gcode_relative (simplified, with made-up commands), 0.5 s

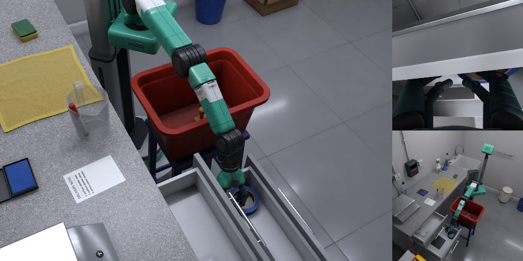R 599 -551 646, 22 -38 -90, 83 55 -3, 32, tips 19 -24 146, 18 24 146, -18 16 144, -18 -18 145. Camera 618 -1285 1911, -14 62 -77, 96 28 5

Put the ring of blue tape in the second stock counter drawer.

G91 G1 X0.0 Y0.0 Z0.0 A0.0 B0.0 C0.0 S30.5
M100 (thumb) -0.1 1.0 -0.3
M100 (index) 0.0 -1.0 0.4
M100 (middle) 0.0 7.4 1.7
M100 (ring) 0.0 -1.2 0.7
